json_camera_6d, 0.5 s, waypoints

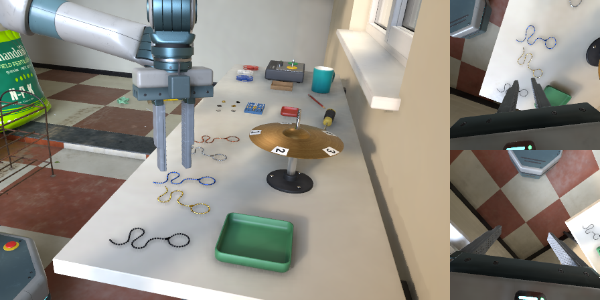R -438 14 388, -6 91 40, 83 -17 53, 128. L -91 21 711, -3 95 31, 92 -10 38, 34. Camera 1153, 6 -91 -40
{"right": {"position": [-0.438, 0.014, 0.388], "rotation": [-0.551, -0.368, 0.749, 0.832, -0.175, 0.527], "gripper": 0.128}, "left": {"position": [-0.091, 0.021, 0.711], "rotation": [-0.396, -0.294, 0.870, 0.918, -0.099, 0.384], "gripper": 0.034}}

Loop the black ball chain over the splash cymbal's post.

{"right": {"position": [-0.437, 0.014, 0.388], "rotation": [-0.552, -0.368, 0.749, 0.832, -0.176, 0.526], "gripper": 0.128}, "left": {"position": [-0.045, 0.100, 0.642], "rotation": [-0.354, -0.396, 0.847, 0.933, -0.094, 0.346], "gripper": 0.023}}
